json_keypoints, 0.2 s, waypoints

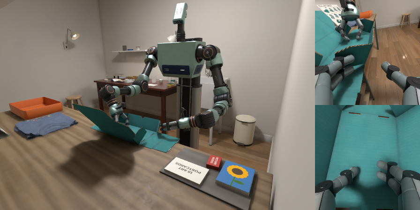R 610 -43 823, 0 55 -83, 98 17 11, 35, tips 0 -27 146, 12 26 146, -12 25 147. L 493 159 840, 23 -92 -31, -96 -15 -25, 53, tips 0 36 146, 12 -33 147, -12 -35 147. Base. Camera 1211 644 1230, -77 -57 -29, -59 80 -2
{"right": {"points": [610.3, -109.9, 922.8, 583.0, -48.0, 819.9, 637.1, -38.7, 826.0], "thumb": [0.0, -26.7, 145.6], "index": [11.5, 26.0, 146.2], "middle": [-11.5, 25.1, 146.6]}, "left": {"points": [466.4, 269.6, 876.6, 458.5, 153.2, 830.4, 528.4, 164.1, 848.9], "thumb": [0.0, 36.1, 145.6], "index": [11.5, -33.5, 146.6], "middle": [-11.5, -34.9, 146.7]}, "base": [0.0, 0.0, 0.000]}

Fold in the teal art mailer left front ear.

{"right": {"points": [608.4, -109.7, 910.8, 577.8, -48.8, 807.6, 636.5, -38.6, 813.6], "thumb": [0.0, -31.4, 147.3], "index": [11.5, 26.4, 146.3], "middle": [-11.5, 25.5, 147.0]}, "left": {"points": [483.9, 249.7, 875.1, 470.5, 132.8, 829.6, 543.5, 140.1, 856.4], "thumb": [0.0, 37.2, 145.6], "index": [11.5, -36.7, 146.6], "middle": [-11.5, -36.0, 146.8]}, "base": [0.1, 0.0, 0.000]}
